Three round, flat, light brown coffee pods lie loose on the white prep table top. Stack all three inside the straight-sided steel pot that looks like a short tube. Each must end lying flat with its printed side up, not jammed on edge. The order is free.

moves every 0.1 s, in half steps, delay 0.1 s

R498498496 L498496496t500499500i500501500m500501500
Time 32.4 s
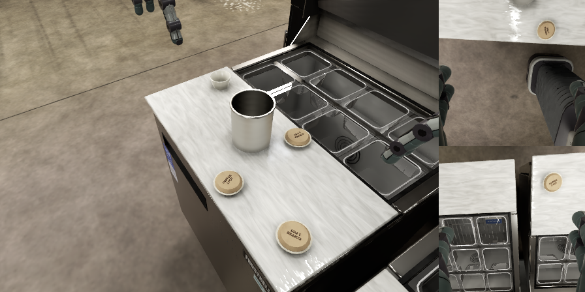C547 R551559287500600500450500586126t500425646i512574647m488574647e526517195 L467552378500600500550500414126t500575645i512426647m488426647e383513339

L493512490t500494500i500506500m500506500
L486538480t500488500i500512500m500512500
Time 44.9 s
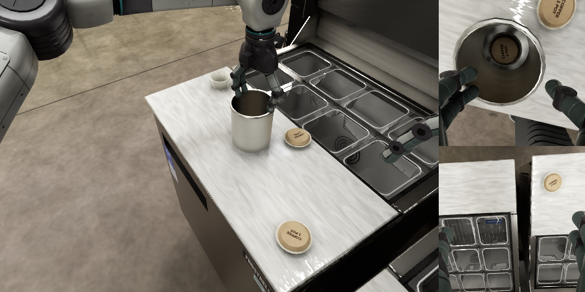C547 R551559287500600500450500586126t500425646i512574647m488574647e526517195 L513607388499600501569502427075t500547645i512454647m488454647e425539356

L522496388
L523508389e517490490
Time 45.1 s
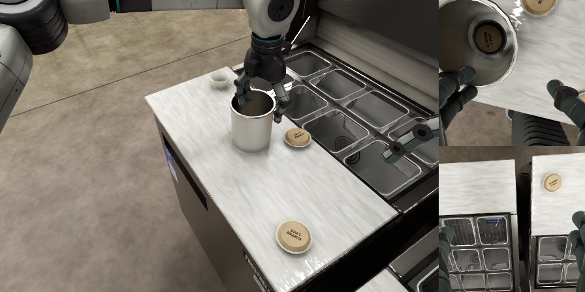C547 R551559287500600500450500587126t500425646i512574647m488574647e526517195 L515605376499600502569502427079t500549645i512453647m488453647e424536355

L523520389e523494489
L524528389e530506492
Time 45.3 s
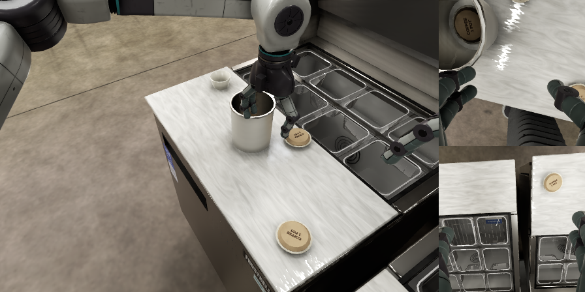C547 R551559287500600500450500587126t500425646i512574647m488574647e526517195 L518607365498600502569502427079t500549645i512453646m488452647e425534353

L522534392e531514496
L522538392e537514493
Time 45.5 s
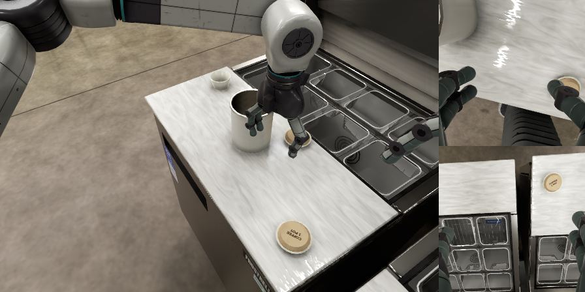C547 R551559287500600500450500586126t500425646i512574647m488574647e526517195 L520611354498600502569502427079t500549645i512453646m488452647e427534352

L521542395e545510487
L520550397e552512484
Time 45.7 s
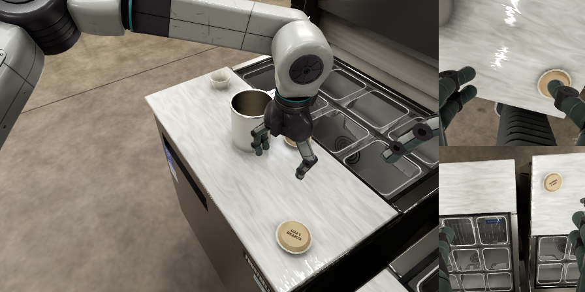C547 R551559287500600500450500586126t500425646i512574647m488574647e526517195 L522615343498600501569502427079t500549645i512453646m488452647e430535352

L519554405500498500500e548534495
L519554414e544562508
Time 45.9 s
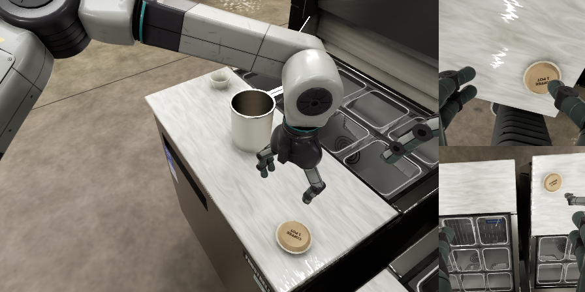C547 R551558287500600500450500586126t500425646i512574647m488574647e526517195 L525621333498600502569503427079t500549645i512453646m488452647e435536350

L513550430e537574513
Re501504506 L509536449e528568511
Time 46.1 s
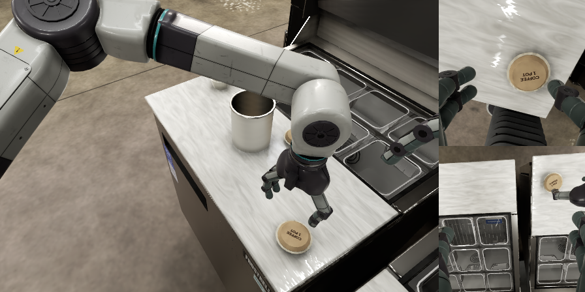C547 R551559287500600500450500587126t500425646i512574647m488574647e526517195 L526627325498600502569503428079t500549645i512453646m488452647e440541351

L504518471e516542506
hold
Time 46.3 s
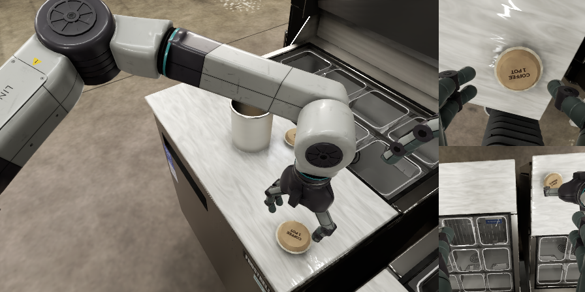C547 R551559287500600500450500586126t500425646i512574647m488574647e526517195 L527630320498600501569503428079t500549645i512453646m488452647e442548352

hold
hold
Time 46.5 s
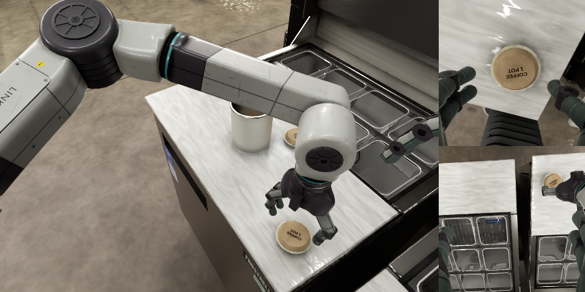C547 R551559287500600500450500586126t500425646i512574647m488574647e526517195 L527631320498600502569502428079t500549645i512453646m488452647e443550352

hold
hold
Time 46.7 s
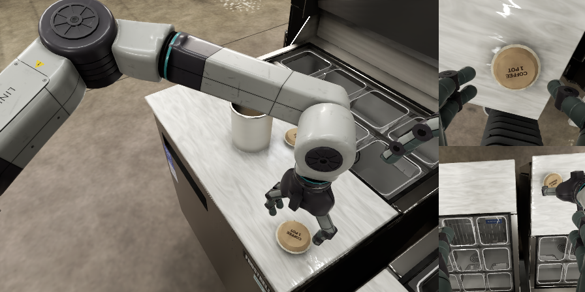C547 R551559287500600500450500586126t500425646i512574647m488574647e526517195 L527630320498600501569502428079t500549645i512453646m488452647e443550352

L500498500
hold
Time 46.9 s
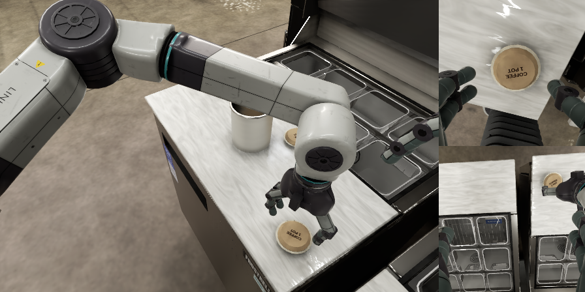C547 R551559287500600500450500586126t500425646i512574647m488574647e526517195 L527630320498600501569502428079t500549645i512453646m488452647e443550352

L499498498
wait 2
R498496496
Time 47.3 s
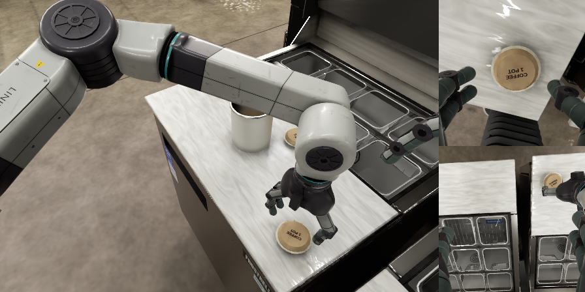C547 R551559287500600500450500586126t500425646i512574647m488574647e526517195 L528631320498600501569502428079t500549645i512453646m488452647e443550352

Re501508506 L498494496e504512503
R498494496e502514508 Le504516503
Re503522510 L499496498e503520505
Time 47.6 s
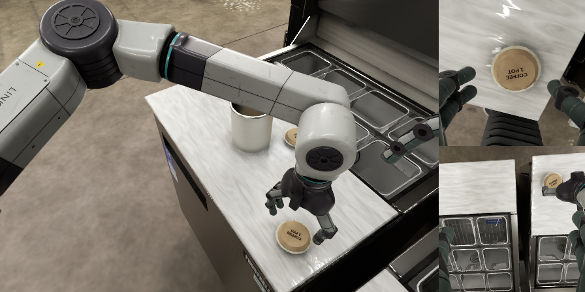C547 R551558287500600500450500586126t500425646i512574647m488574647e526517195 L528630320498600501569502428079t500549645i512453646m488452647e443550352

Re501526511 Le503520505
Re501530511 L499494498e502524508
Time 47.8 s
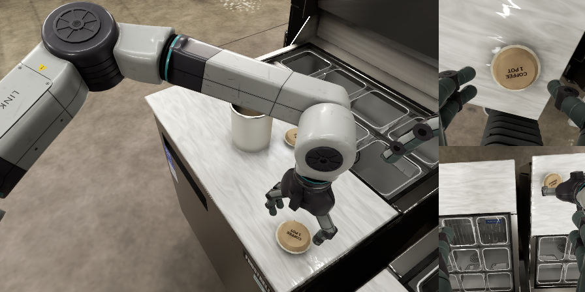C547 R551558287500600500450500586126t500425646i512574647m488574647e526519195 L528630320498600501569502428079t500549645i512453646m488452647e443552353

Re502534513 Le502528508
R496492495e502536514 Le503530510
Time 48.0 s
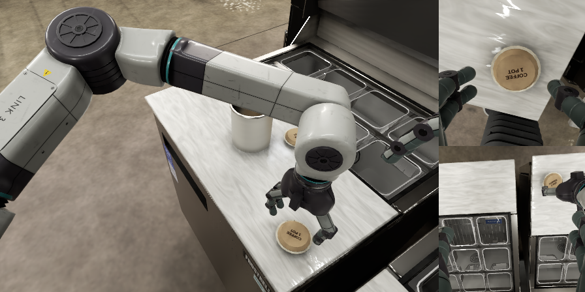C547 R551559287500600500450500587126t500425646i512574647m488574647e526521196 L528631320498600501569502428079t500549645i512453646m488452647e443554354

Re502538514 Le504532509
Re503538516 Le504530509
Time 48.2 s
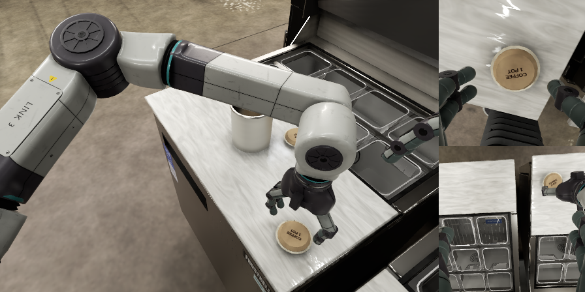C547 R551558287500600500450500587126t500425646i512574647m488574647e526525197 L528630320498600501569502428079t500549645i512453646m488452647e443557355

R498496496e502538519 Le506530508
Re502540519 L498496496e506532508
